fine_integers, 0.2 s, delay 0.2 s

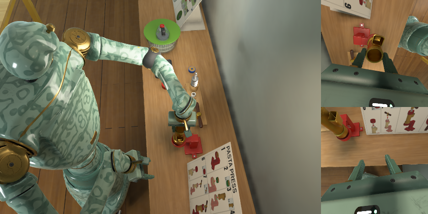R 403 -57 176, 50 26 -82, 46 -89 0, 60. L 495 137 207, 0 0 -100, -98 -22 0, 48. Camera 533 -356 1198, -13 50 -85, 97 24 -1
40319,-5711,17572,-27891,-6870,-8682,5977,49458,13727,20654,-24472,19661,25,4767

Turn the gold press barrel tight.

40255,-5676,17600,-27892,-6876,-8693,5977,49385,13898,20704,-24465,19676,31,5867
